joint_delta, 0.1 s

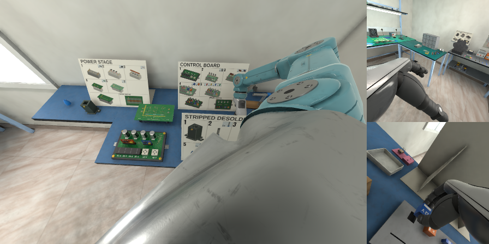R joints 40 84 -85 74 -61 76 21, 174 -553 862, 0 0 -100, -69 72 0, 23, tips 16 28 124, 21 66 125, 5 66 126. L joints 133 36 -134 141 66 -106 -148, 421 297 1185, 76 11 -64, 15 -99 0, 96, tips 15 12 123, 21 -106 124, 4 -106 125. Torso joints 405. Base. Head -44 56. Camera 90 -49 1449, 40 -38 -83, -69 -72 0

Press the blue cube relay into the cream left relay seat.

R500500500500500500500485t501518495i499490497m500493498 B500500500
